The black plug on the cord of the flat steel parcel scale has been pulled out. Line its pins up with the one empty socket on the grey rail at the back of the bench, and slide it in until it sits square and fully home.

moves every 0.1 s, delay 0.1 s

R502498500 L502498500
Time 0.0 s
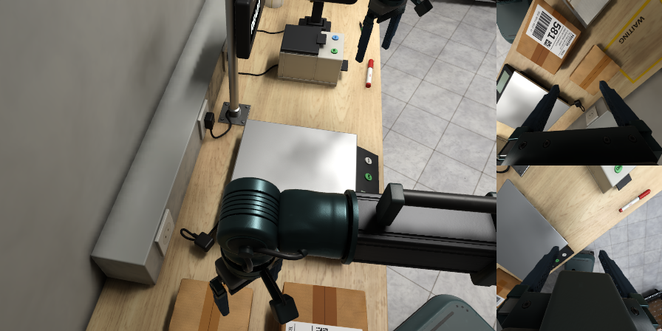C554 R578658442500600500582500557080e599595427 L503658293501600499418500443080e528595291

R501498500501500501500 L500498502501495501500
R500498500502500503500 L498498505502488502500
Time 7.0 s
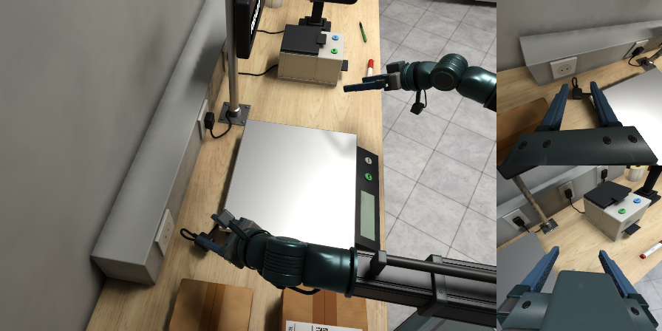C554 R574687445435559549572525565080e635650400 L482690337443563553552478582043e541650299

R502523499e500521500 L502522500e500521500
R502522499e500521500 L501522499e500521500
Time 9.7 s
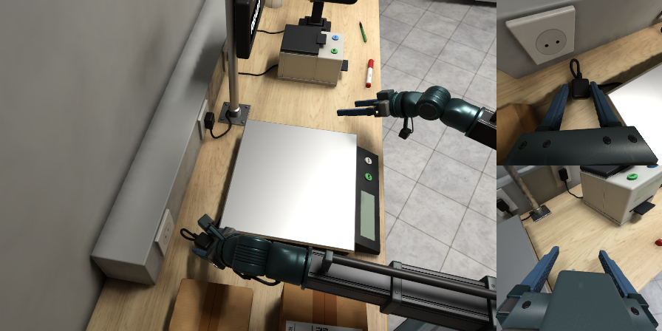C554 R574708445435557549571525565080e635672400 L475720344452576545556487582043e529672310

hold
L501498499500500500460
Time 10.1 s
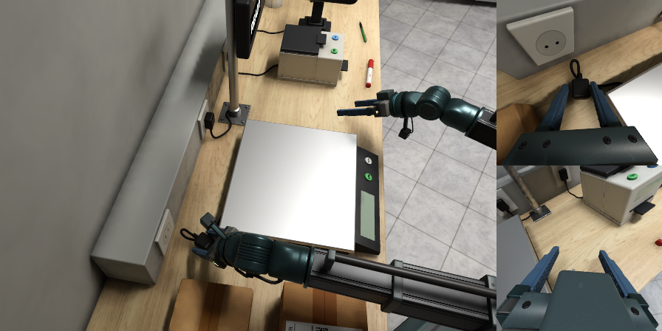C554 R574708445435557549571525565080e635672400 L475720344451576544556488582043e530672310

L501498500500500500461
hold
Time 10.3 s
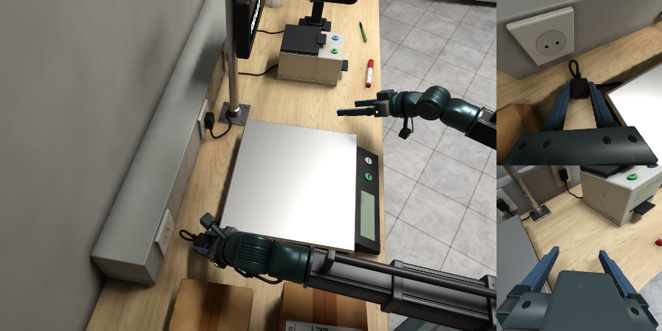C554 R574708445435557549571525565080e635672400 L475720344452576544556488582035e530672310

hold
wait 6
R501493500e500496500 L501493500e500496500
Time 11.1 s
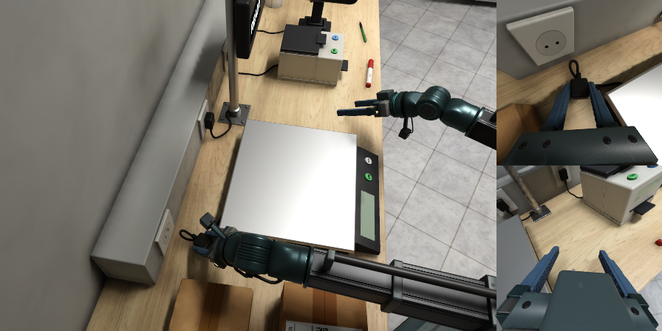C554 R574708445435557549571525565080e635672400 L475720344452576544556488582035e530672310

R501486500e500488500 L501485500e500488500
R502481500e500483500 L502480499e500483500
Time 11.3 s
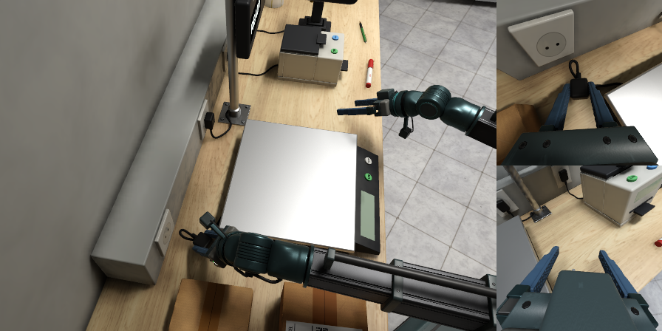C554 R574707445435557549571525565080e635672400 L475719344452576544556488582035e530672310

R502482500e501484500 L502481499e501484500
R502489500e500491500 L501488500e500491500
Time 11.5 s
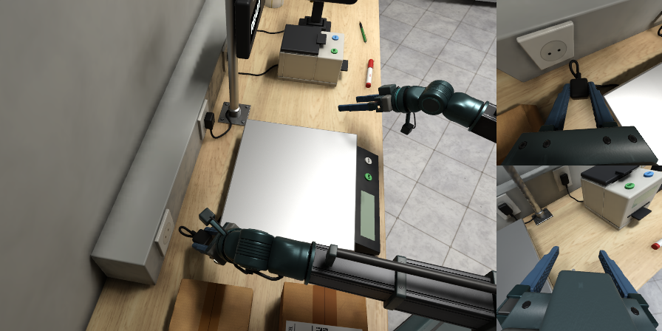C554 R574703445435557549571525565080e635668400 L476715344452576544556488582035e530668310

L501495500500500501500e500498500
hold
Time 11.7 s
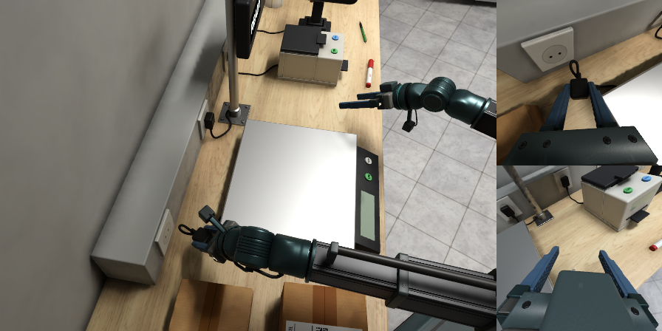C554 R574701445435557549571525565080e635665400 L475713344452576544556488582035e530665310

hold
R501498499
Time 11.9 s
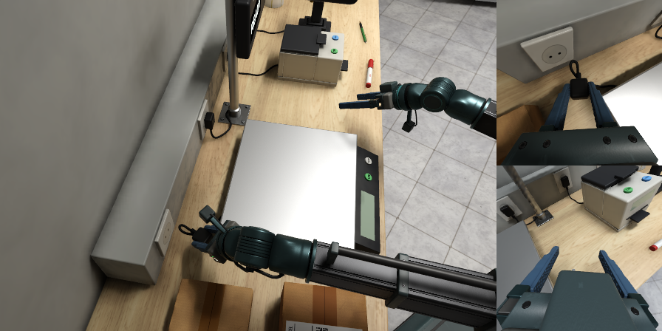C554 R574702445435557549571525565080e635665400 L476713344451575544556489582035e530665310

hold
L501493499501500503500
L501487500503501508500
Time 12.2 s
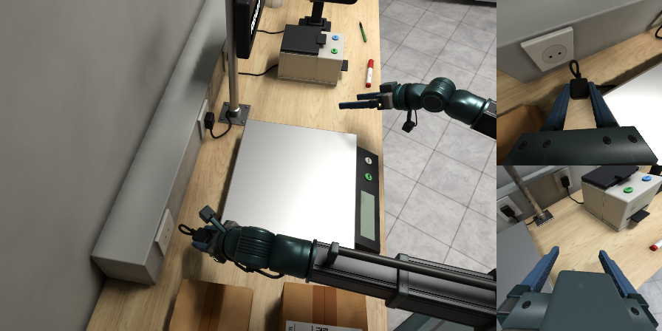C554 R574702445435557549571525565080e635665400 L475713344451575544556489582035e530665310

L502483501499507514500
L502484502491513519500
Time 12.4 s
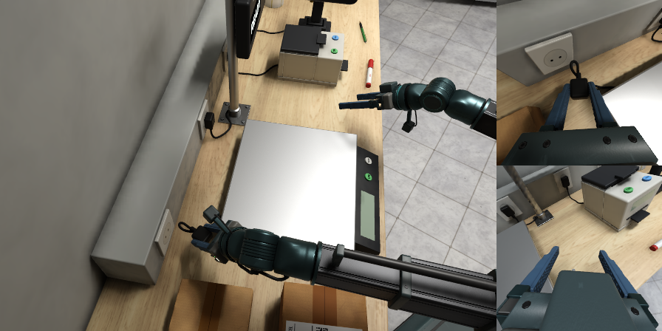C554 R574702445435557549571525565080e635665400 L476710344447571546559492580035e532665309

L502487503484517522500
L502490503478520523500
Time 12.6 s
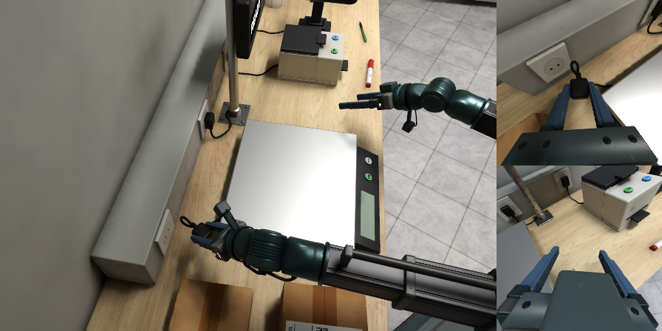C554 R574702445435557549571525565080e635665400 L476708345442567547568509572035e535665309

L502493503475521522500
L503495503473521521500
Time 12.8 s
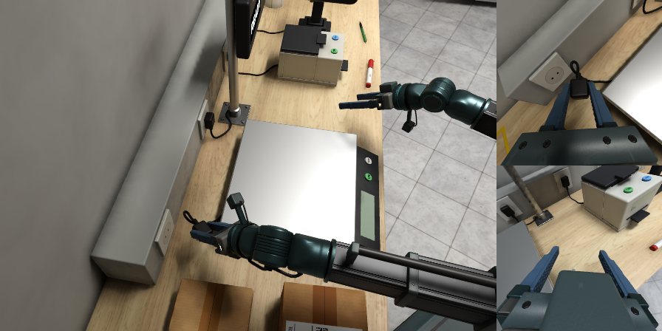C554 R574702445435557549571525565080e635665400 L476706345438565545575533557035e538665310

L503496503472521519500
L503497502471521518500
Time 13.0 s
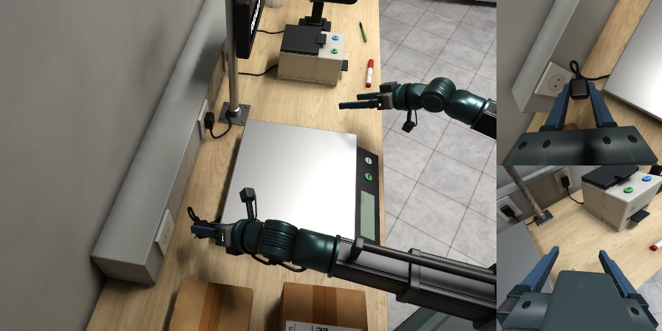C554 R574702445435557549571525565080e635665400 L476706346435564541576554535035e540665313

L503498501471521517500
L502498500470522516500
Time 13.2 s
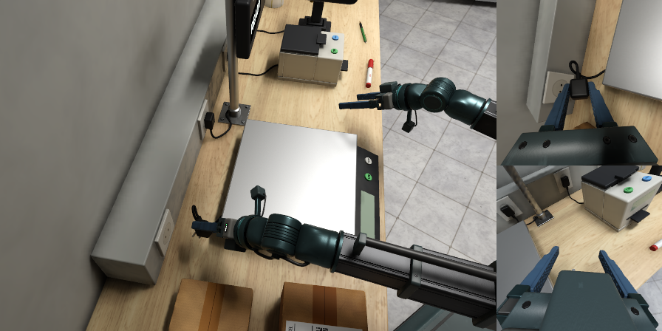C554 R574702445435557549571525565080e635665400 L477706347433564538571569510035e542665315

L502499499469522515500
L501499499470521514500
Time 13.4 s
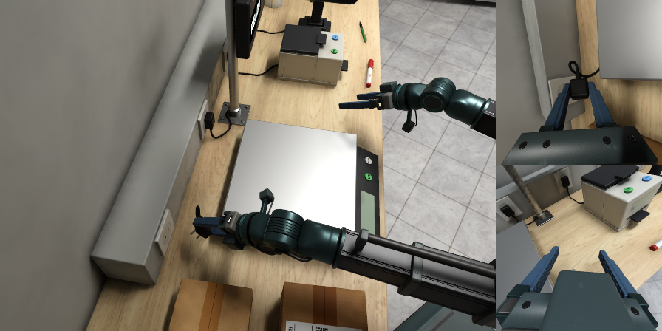C554 R574702445435557549571525565080e635665400 L477706347431564535562576481035e543665317

L501498499469521514500
L500497498468521514500
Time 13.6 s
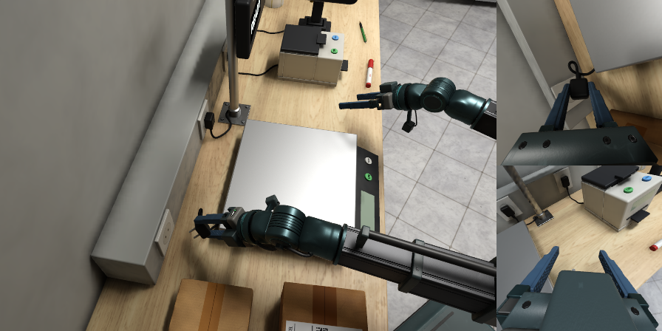C554 R574702445435557549571525565080e635665400 L477706346430564531548575454035e544665318

L499496496468521514500
L498495495468521513500
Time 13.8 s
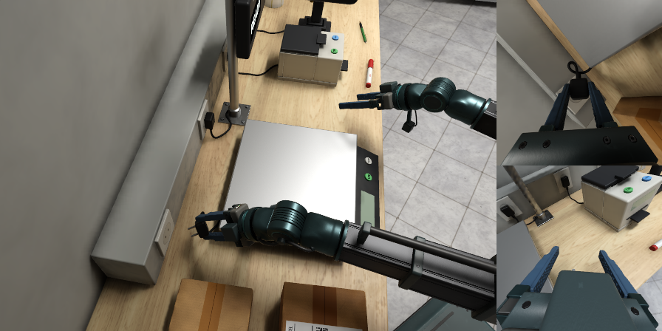C554 R574702445435557549571525565080e635665400 L476706346428564527531565430035e544665320

L496493494469519513500
L494490493468519514500
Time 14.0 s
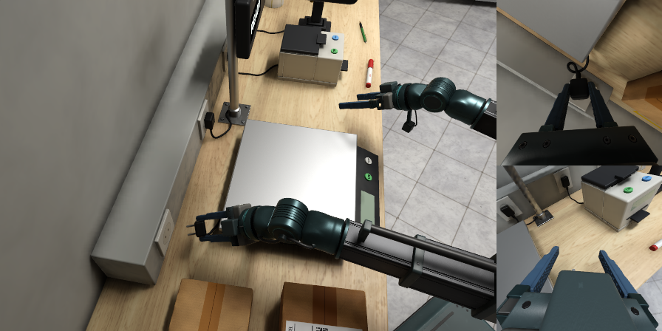C554 R574702445435557549571525565080e635665400 L475705345425562523513548413035e545665321

L491486492469517515500
L487482492471514516500
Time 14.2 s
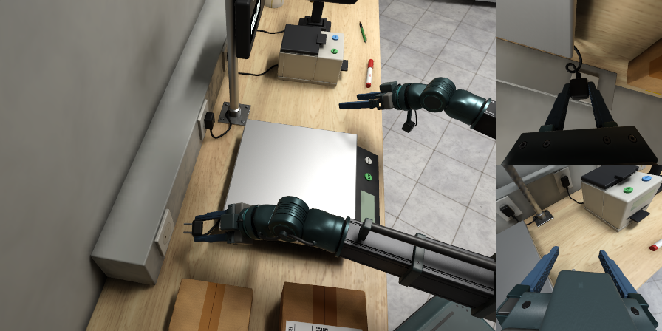C554 R574702445435557549571525565080e635665400 L474703344422559520495527404035e545665322

L486492493478510508500
L487509496488504496500
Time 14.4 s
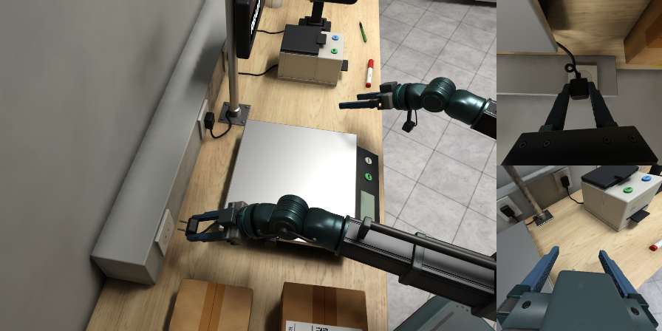C554 R574702445435557549571525565080e635665400 L471700343418555517484506402035e545665323

L490517497494501490500
L495517498497500489500
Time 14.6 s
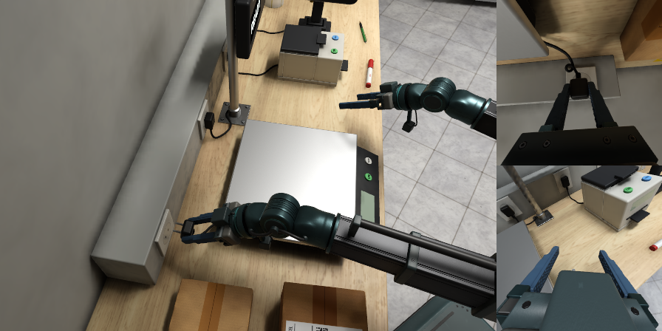C554 R574702445435557549571525565080e635665400 L468704342422561515482500402035e541665324

L499513498498499491500
L500508498499499494500
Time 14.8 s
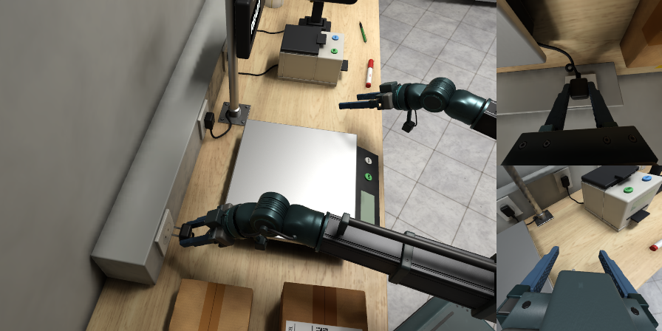C554 R574702445435557549571525565080e635665400 L467708342427567514481500402035e536665324

L500504499500499496500
hold
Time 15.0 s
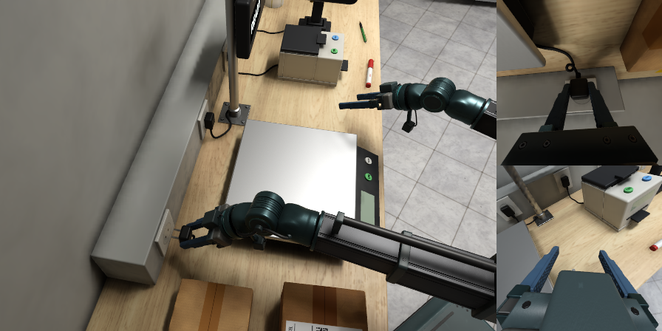C554 R574702445435557549571525565080e635665400 L467710342430570513482500402035e534665325

hold
hold
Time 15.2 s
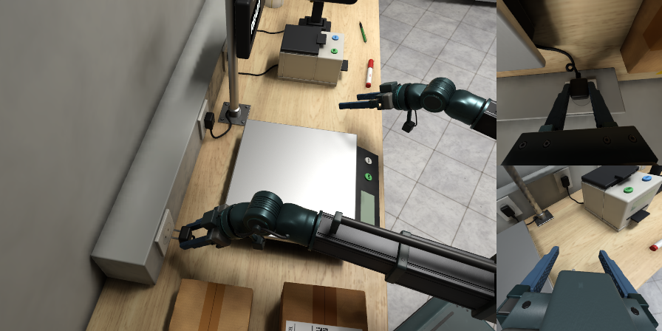C554 R574702445435557549571525565080e635665400 L467710342431571513482500402035e533665325

L499497498499499501500
L497496497
L496496498499499501500
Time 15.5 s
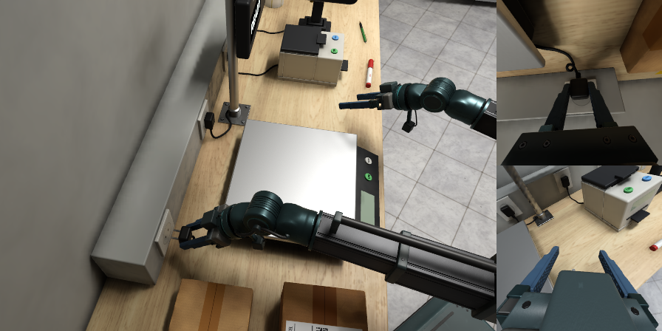C554 R574702445435557549571525565080e635665400 L467710342431571512482500402035e533665325

L496497498
L496497499
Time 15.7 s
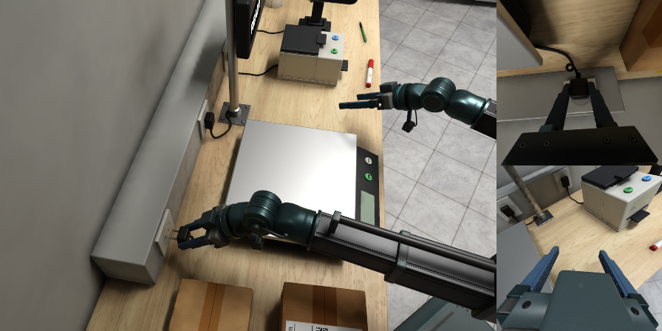C554 R574702445435557549571525565080e635665400 L466710342430571512482499402035e532665325

L496497499
L496497499
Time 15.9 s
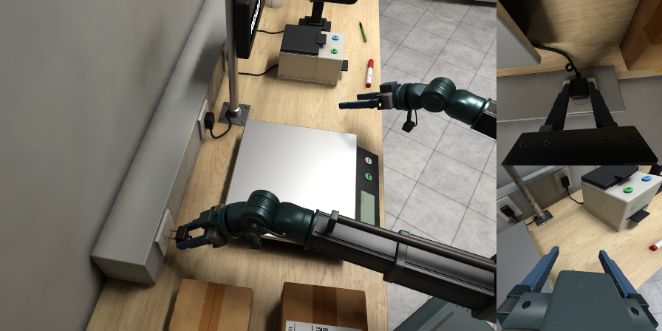C554 R574702445435557549571525565080e635665400 L465710342430571512482499402035e531665326

L496497499
L496497499
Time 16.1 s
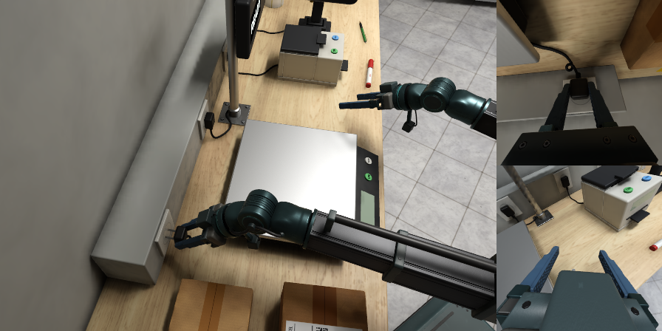C554 R574702445435557549571525565080e635665400 L464710342430571512482499402035e531665326

L496496499
L495497499
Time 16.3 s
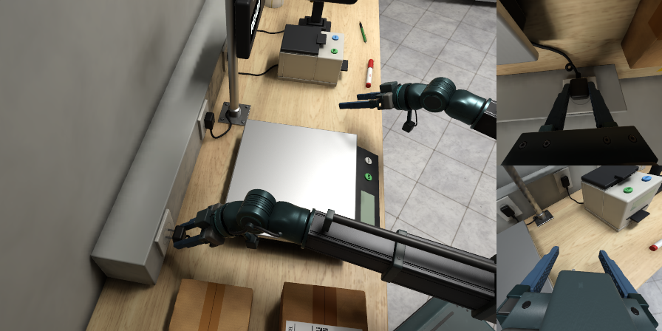C554 R574702445435557549571525565080e635665400 L463710342430571512482499402035e530665326

L496497499
L496497499
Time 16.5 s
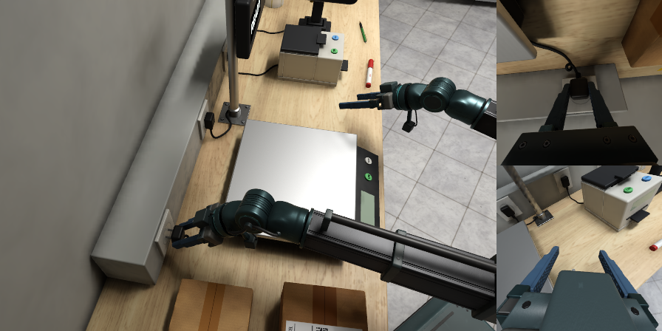C554 R574702445435557549571525565080e635665400 L462710342430571512482499402035e529665326

hold
hold
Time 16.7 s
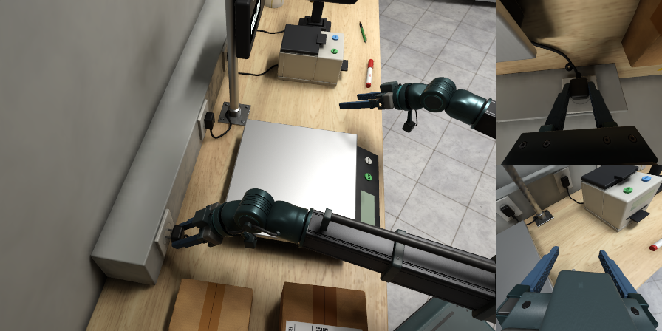C554 R574702445435557549571525565080e635665400 L462710342430571512482499402035e529665326

L494497499
L491497499
